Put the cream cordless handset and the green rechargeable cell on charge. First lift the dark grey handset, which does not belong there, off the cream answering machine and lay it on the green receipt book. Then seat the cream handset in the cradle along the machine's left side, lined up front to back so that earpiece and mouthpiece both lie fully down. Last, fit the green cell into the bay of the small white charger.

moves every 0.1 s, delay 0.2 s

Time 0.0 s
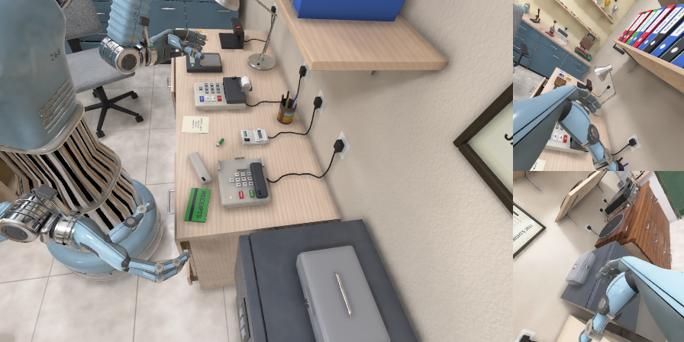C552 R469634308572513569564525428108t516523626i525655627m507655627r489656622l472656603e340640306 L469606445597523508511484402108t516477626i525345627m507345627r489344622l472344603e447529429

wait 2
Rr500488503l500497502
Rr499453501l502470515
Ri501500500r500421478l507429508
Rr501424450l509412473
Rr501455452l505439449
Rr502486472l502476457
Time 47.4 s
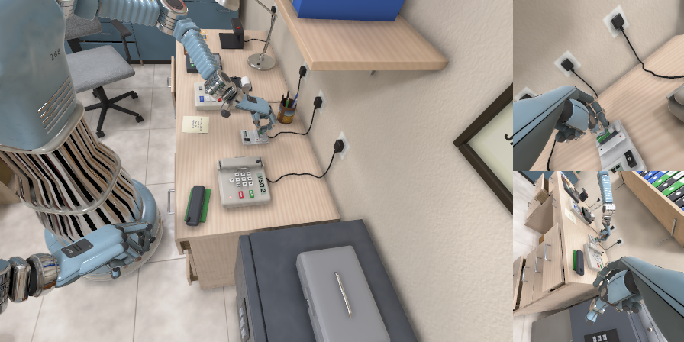C552 R449650299525596485555499584058t516551628i525627627m506626627r491563572l479561563e350584267 L525675436501600498402501481000t516416625i526405627m507406627r491437570l479439562e439603484

L499505501t500496499i499502500m500502500r500500496l501500497
L499505501t500501500i500501500m500501500r500500496l501500497
L499505501i500500501m500500501r500500496l500500497
L499507501l500500497
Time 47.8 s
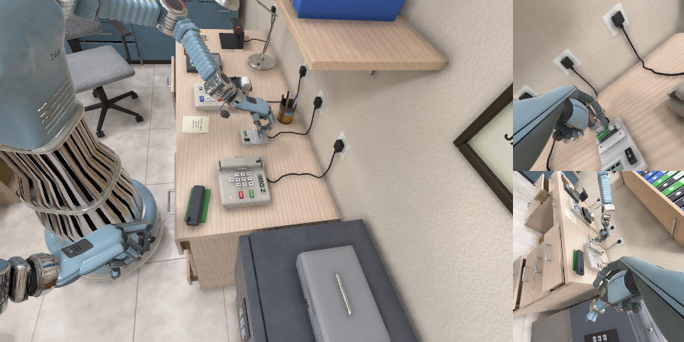C552 R449650299525596485555499584058t516551628i525627627m506626627r491563572l479561563e350584267 L524676437501600498402501481000t516415624i525406626m507407627r491437565l479439557e439604484

L499509501t501499499r499499498l501500499e502501497
L499511501r499499500
L498512501l501500501
L498514501r500499501l501500501
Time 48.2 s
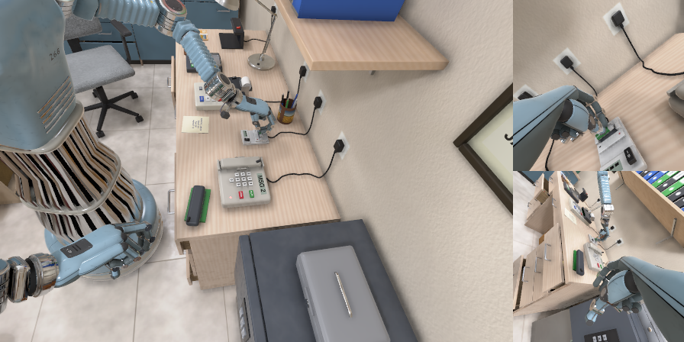C552 R449650299525596485555499584058t516551628i525627627m506626627r491563572l479561563e350584267 L525677437502600498402501481000t516417625i525407626m507407626r491437562l479439554e439603483

L498516501t500499499l501500501
L497517501t500496499i500499501m500501501r500500501l501500501
L496518502t501491496i500503500m499504500
L496520502t502485494i499506500m499507499r499499498l501500499
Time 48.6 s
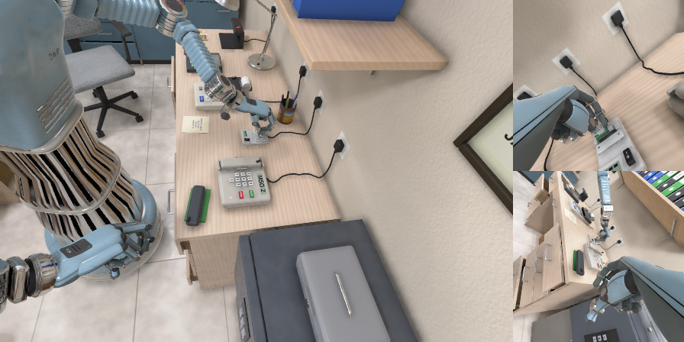C552 R449650299525596485555499584058t516551628i525627627m506626627r491563572l479561563e350584267 L525678437502600498402502481000t516417624i525408625m507408625r491437563l479439555e439604483

L496522501r499500497l500500497
L496522501t501489496i498505500m500505500r500500497
L496522502t501492497i498503501m501503501r500499497
L496524502t501495498i499501501m501502501r500499499l501500500
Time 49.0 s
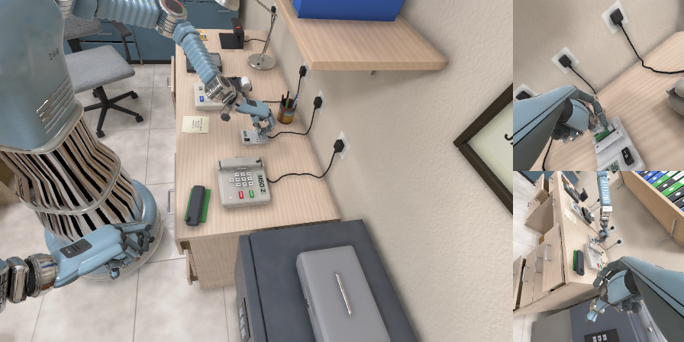C552 R449650299525596485555499584058t516551628i525627627m506626627r491563572l479561563e350584267 L525679437502600498402502481000t516415624i526408625m506409625r490437562l479438554e439605482

L501502501500500500500t501498499i500500502m500500502r500499501l501500501
Lr500500504l501500503
L501503500500500500500t500497499i500502501r500500505l501500504
Lm500502500
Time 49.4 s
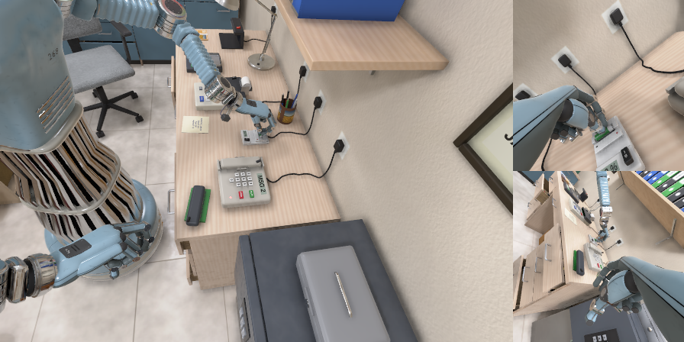C552 R449651299525596485555499584058t516551628i525627627m506626627r491563572l479561563e350585267 L526679437503600498402502481000t517415625i526406627m507408626r491436561l479439554e439605483

Lm500501500r500500503
Lt500497499
L499501499t500498499i499501500m500499500l501501502
L499494499r499500502
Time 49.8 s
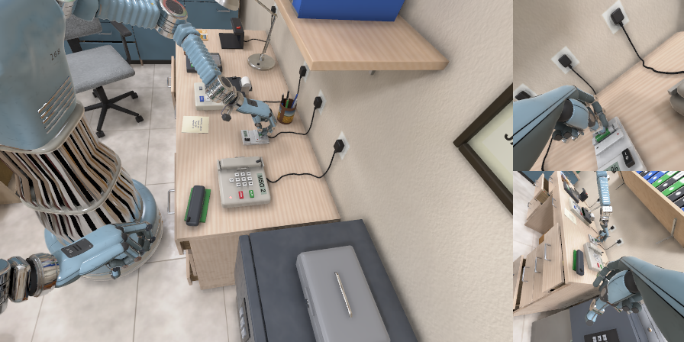C552 R449650299525596485555499584058t516551628i525627627m506626627r491563572l479561563e350584267 L526679437503600498402502481000t517416625i526407627m506409626r491437566l479439558e439605482

L499487500t500497499i499502500m500501500
L500482500t500494497i499504499m500503499r499500500l501500499
L500486500t500493497r500500498l501499498
L500492500t501493497i499504499m500503499r500500497l501499497
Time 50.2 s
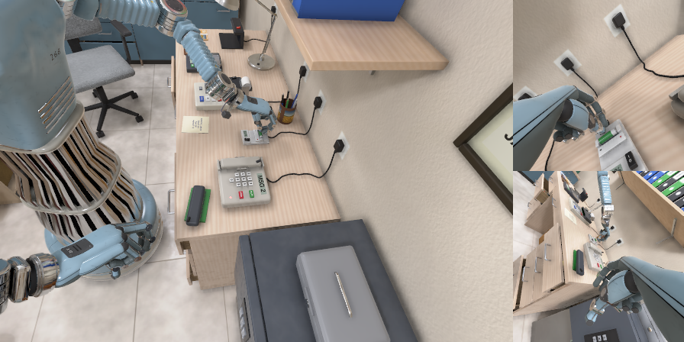C552 R449650299525596485555499584058t516551628i525627627m506626627r491563572l479561563e350584267 L526674437503600498402502481000t516415625i525407627m506408627r490437568l479440559e439603484

Lt501493497r500500497
Lt500496498i499503499m500502499r500500496l501500497
Lt500500499i500501500m500499501r500500496l500500497
L498495500t500502500i500499500m500497501r500500498
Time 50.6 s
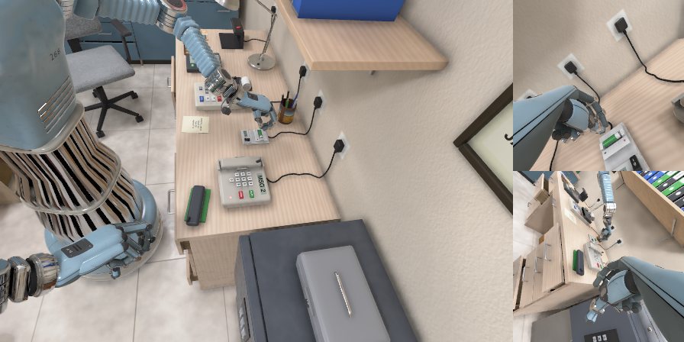C552 R449650299525596485555499584058t516551628i525627627m506626627r491563572l479561563e350584267 L526672437502600498402502481000t516415624i525407627m507408626r491437564l479439556e439602484

L495480500500500498500t500510503i502488502m500487503r500500502l501500502e499488507
L487469501500500494500t500526504i502474502m500475502r499499505l501501505e494485515
L472468502501500489500t500527503i500470500m500471500r500500505e485491521
L461473502501500487500t500523501i500477498m500481499l500500502e479498523
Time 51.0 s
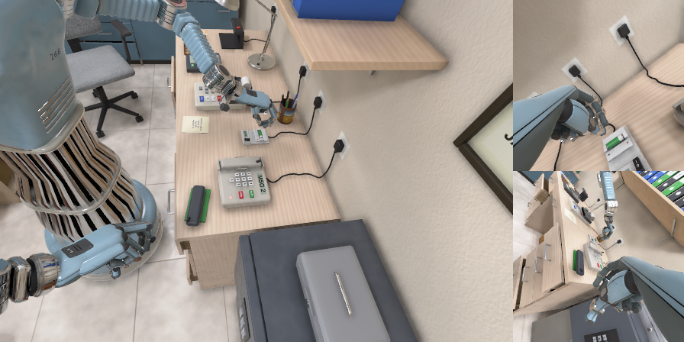C552 R449650299525596485555499584058t516551628i525627627m506626627r491563572l479561563e350584267 L523664437507600498402506481013t516425627i527395629m507395629r491437565l479439557e438598488

L460478501500500487500t499517500i498489498m500487498r500500503l501500502e480501519
L465485501500500489500t500508500m500495499l501500502e484503514
L472490501500500493500t500500499r500500503l501500503e488502510
L481493501500500496500t501496498r500500503
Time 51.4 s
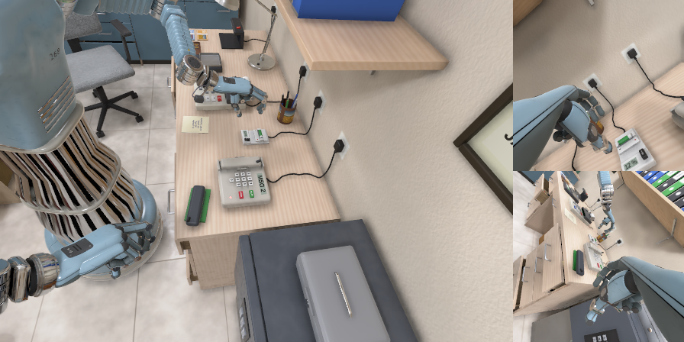C552 R449650299525596485555499584058t516551628i525627627m506626627r491563572l479561563e350585267 L508654437526597499405525481063t515453630i526373627m507373627r491437569l479440560e429598496

L491497500
Ll501500501
hold
hold
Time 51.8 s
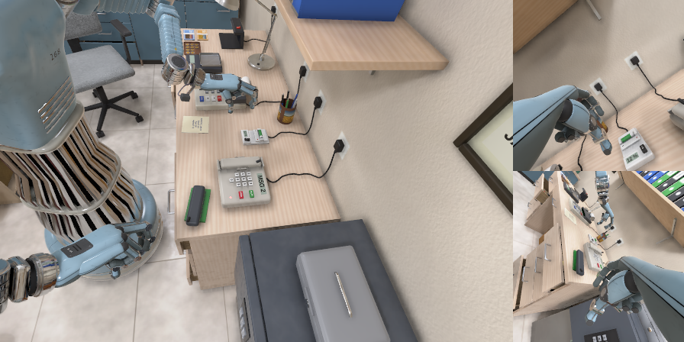C552 R449650299525596485555499584058t516551628i525627627m506626627r491563572l479561563e350585267 L503652437530596500406529481060t516449628i525373627m507373627r491437572l479439562e427598498

hold
hold
hold
hold
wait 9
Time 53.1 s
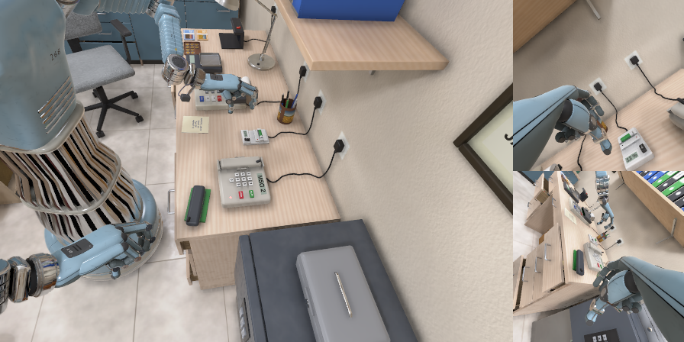C552 R449650299525596485555499584058t516551628i525627627m506626627r491563572l479561563e350585267 L503652437529596500406529481060t516449628i525373627m507373627r491437572l479440563e427598498

hold
hold
hold
hold
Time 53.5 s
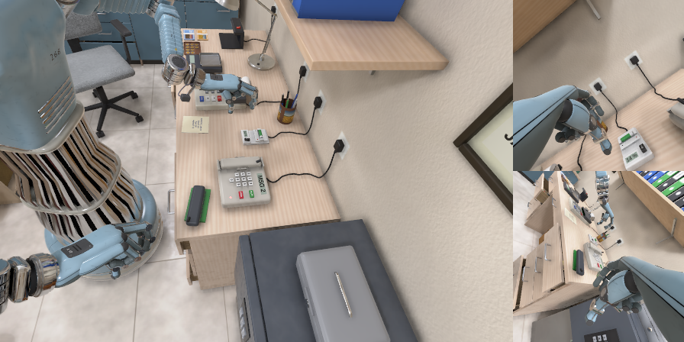C552 R449650299525596485555499584058t516551628i525627627m506626627r491563572l479561563e350585267 L503652437529596500406529481060t516449628i525373627m507373627r491437572l479440563e427598498

done
